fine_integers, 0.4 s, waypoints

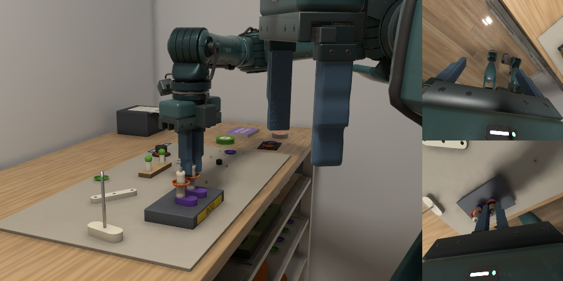R 400 -229 932, 0 0 -100, -74 -67 0, 15. L 348 182 1084, 0 0 -100, 0 -100 0, 110. Base. Camera 471 535 1165, -13 -96 -24, -99 14 0
40020,-22949,93172,-28642,12799,-13,1457,34827,18153,108444,-31415,-6,5,11000,0,0,0

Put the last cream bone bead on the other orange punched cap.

40033,-22948,93268,-28530,13003,-46,2992,34832,18150,108472,-31415,-2,1,11000,-63,31,-2
